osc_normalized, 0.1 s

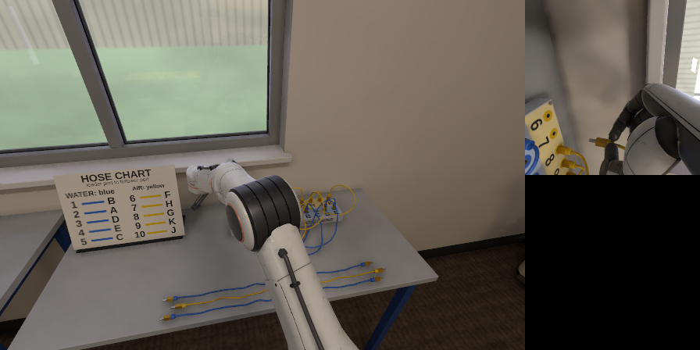R 841 76 166, 18 -72 -67, 98 22 3, 0, tips 24 52 155, 26 78 158, 9 64 89, -14 61 79, -31 59 72. Base. Camera 31 142 774, 82 -15 -56, -18 -98 0

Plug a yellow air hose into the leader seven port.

[0.007, -0.006, -0.019, 0.000, 0.000, 0.000, 1.00, 0.000, 0.000, 0.000, 0.000, 0.000, 0.000, 0.000, 0.000, 0.000, 0.000, 0.000, 0.000, 0.000, 0.000, 0.000, 0.000, 0.000, 0.000]
